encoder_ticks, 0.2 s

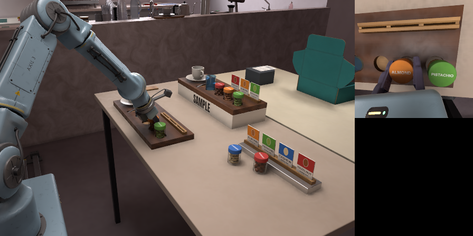R joints -59 47 -34 106 60 13 146, 567 311 50, 50 9 -86, 19 -98 0, 40. Torso joints 526. Base. Camera 178 -633 542, 40 81 -42, 89 -45 0
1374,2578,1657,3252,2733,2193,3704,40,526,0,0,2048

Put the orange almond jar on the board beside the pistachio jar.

1374,2577,1657,3252,2733,2193,3704,55,526,0,0,2048
